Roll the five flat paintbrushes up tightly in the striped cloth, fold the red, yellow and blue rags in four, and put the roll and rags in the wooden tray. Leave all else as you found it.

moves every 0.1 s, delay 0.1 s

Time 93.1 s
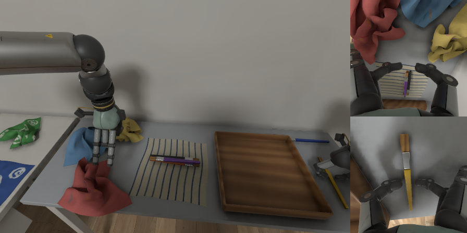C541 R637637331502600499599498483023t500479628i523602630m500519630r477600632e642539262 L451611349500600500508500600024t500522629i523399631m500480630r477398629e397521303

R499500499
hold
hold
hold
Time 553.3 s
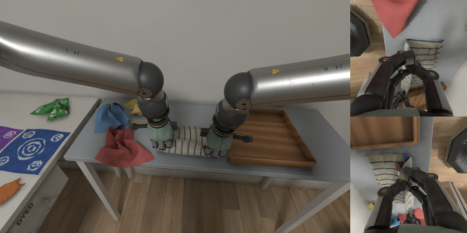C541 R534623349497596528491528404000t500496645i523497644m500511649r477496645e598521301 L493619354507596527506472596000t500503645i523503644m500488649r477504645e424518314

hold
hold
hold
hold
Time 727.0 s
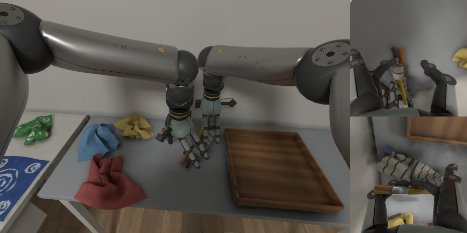C541 R533625380500600500510500401000t500492629i523586642m500509631r477582643e565531313 L506618348500600500424500565052t500536645i523399631m500466647r477398629e442521319

L513503496500494500500
L509502496500496500500
L504500498
L501499498500499500500
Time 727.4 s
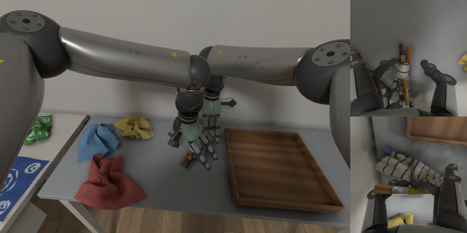C541 R533625380500600500510500401000t500492629i523586642m500509631r477582643e565531313 L512620346499600500418499557052t500536645i523399631m500466647r477398629e447524320

L500499499
hold
hold
hold
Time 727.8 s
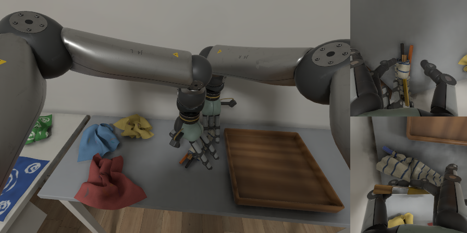C541 R533625380500600500510500401000t500492629i523586642m500509631r477582643e565531313 L513620346499600500417499556052t500536645i523399631m500466647r477398629e448524320

hold
hold
hold
hold
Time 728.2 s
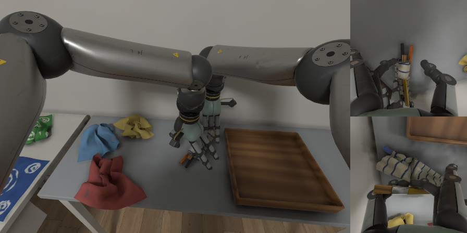C541 R533625380500600500510500401000t500492629i523586642m500509631r477582643e565531313 L513620346499600500418499557052t500536645i523399631m500466647r477398629e448524320

hold
hold
hold
hold
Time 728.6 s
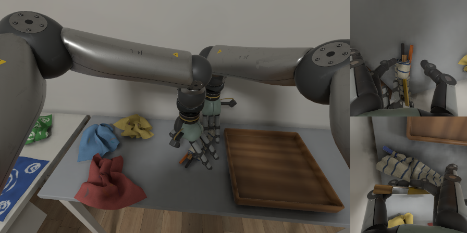C541 R533625380500600500510500401000t500492629i523586642m500509631r477582643e565531313 L512620346499600500418499557052t500536645i523399631m500466647r477398629e448524320

hold
hold
hold
hold
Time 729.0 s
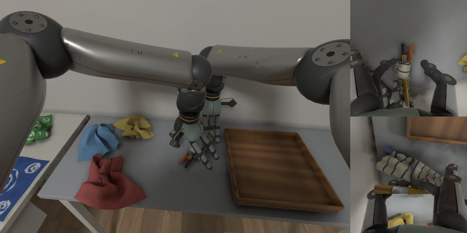C541 R533625380500600500510500401000t500492629i523586642m500509631r477582643e565531313 L512620346499600500418499557052t500536645i523399631m500466647r477398629e448524320

hold
hold
hold
hold
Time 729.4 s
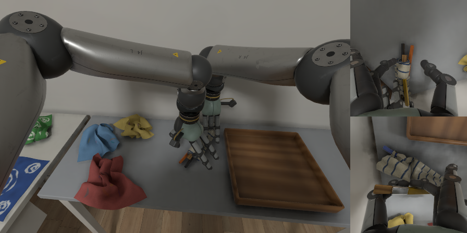C541 R533625380500600500510500401000t500492629i523586642m500509631r477582643e565531313 L512620346499600500418499557052t500536645i523399631m500466647r477398629e448524320

hold
hold
hold
hold
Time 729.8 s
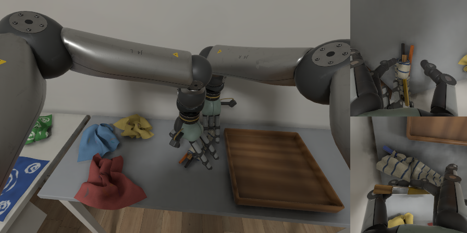C541 R533625380500600500510500401000t500492629i523586642m500509631r477582643e565531313 L512620346499600500418499557052t500536645i523399631m500466647r477398629e448524320

hold
hold
hold
hold
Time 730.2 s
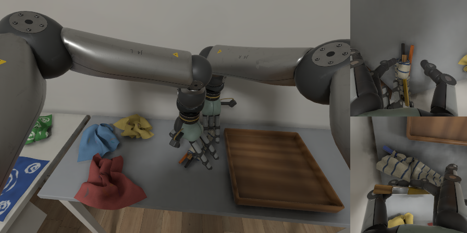C541 R533625380500600500510500401000t500492629i523586642m500509631r477582643e565531313 L512620346499600500418499557052t500536645i523399631m500466647r477398629e448524320

hold
hold
hold
hold
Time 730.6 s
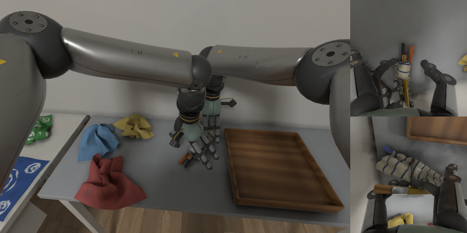C541 R533625380500600500510500401000t500492629i523586642m500509631r477582643e565531313 L512620346499600500418499557052t500536645i523399631m500466647r477398629e448524320

hold
hold
hold
hold
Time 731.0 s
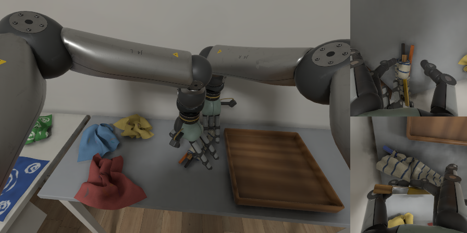C541 R533625380500600500510500401000t500492629i523586642m500509631r477582643e565531313 L512620346499600500418499557052t500536645i523399631m500466647r477398629e448524320

hold
hold
hold
hold
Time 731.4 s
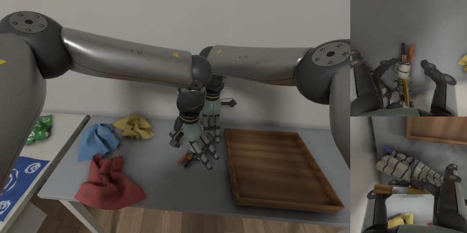C541 R533625380500600500510500401000t500492629i523586642m500509631r477582643e565531313 L512620346499600500418499557052t500536645i523399631m500466647r477398629e448524320

hold
hold
hold
hold
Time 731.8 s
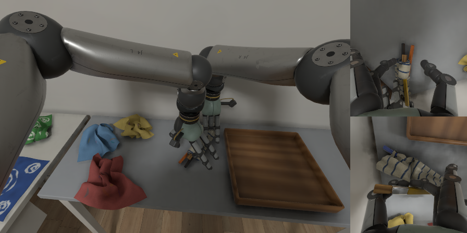C541 R533625380500600500510500401000t500492629i523586642m500509631r477582643e565531313 L512620346499600500418499557052t500536645i523399631m500466647r477398629e448524320

hold
hold
hold
hold
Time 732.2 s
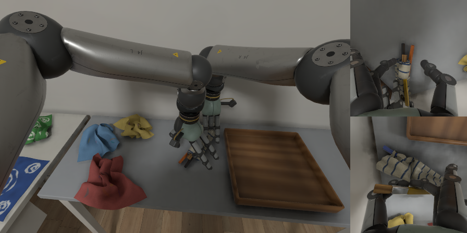C541 R533625380500600500510500401000t500492629i523586642m500509631r477582643e565531313 L512620346499600500418499557052t500536645i523399631m500466647r477398629e448524320

hold
hold
hold
hold
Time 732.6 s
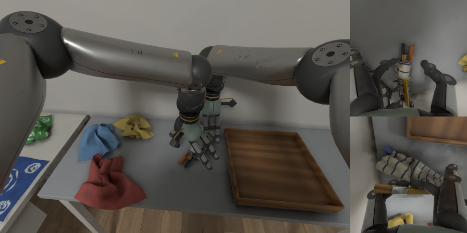C541 R533625380500600500510500401000t500492629i523586642m500509631r477582643e565531313 L512620346499600500418499557052t500536645i523399631m500466647r477398629e448524320

hold
hold
hold
hold
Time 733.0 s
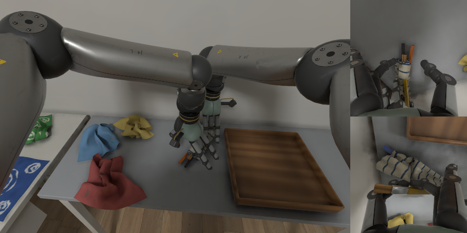C541 R533625380500600500510500401000t500492629i523586642m500509631r477582643e565531313 L512620346499600500418499557052t500536645i523399631m500466647r477398629e448524320

hold
hold
hold
hold
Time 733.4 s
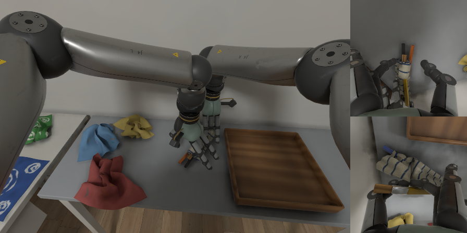C541 R533625380500600500510500401000t500492629i523586642m500509631r477582643e565531313 L512620346499600500418499557052t500536645i523399631m500466647r477398629e448524320

hold
hold
hold
hold
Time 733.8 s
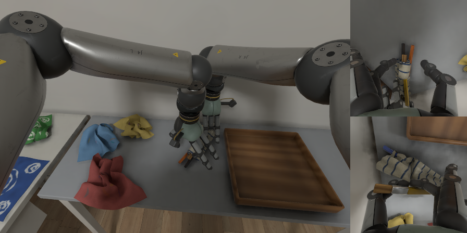C541 R533625380500600500510500401000t500492629i523586642m500509631r477582643e565531313 L512620346499600500418499557052t500536645i523399631m500466647r477398629e448524320

hold
hold
hold
hold
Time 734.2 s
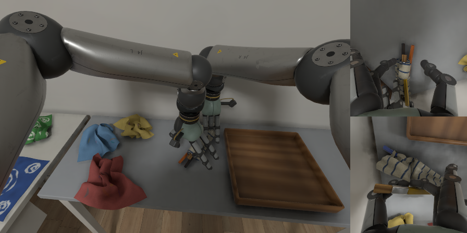C541 R533625380500600500510500401000t500492629i523586642m500509631r477582643e565531313 L512620346499600500418499557052t500536645i523399631m500466647r477398629e448524320

hold
L500500498
L500502498
L500504498
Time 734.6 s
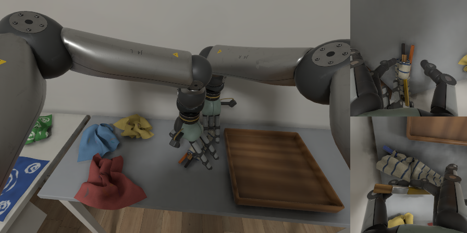C541 R533625380500600500510500401000t500492629i523586642m500509631r477582643e565531313 L513620346499600500417499557052t500536645i523399631m500466647r477398629e448524320

L500509498
L500513498500500499500
L501517497
L501519497e503509503
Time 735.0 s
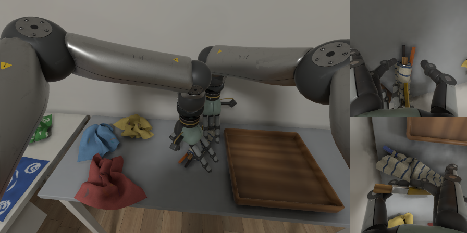C541 R533625380500600500510500401000t500492629i523586642m500509631r477582643e565531313 L513624346500600500417500556052t500536645i523399631m500466647r477398629e448526321

L501518498e504509503
L500515498
L500510498
L500506499
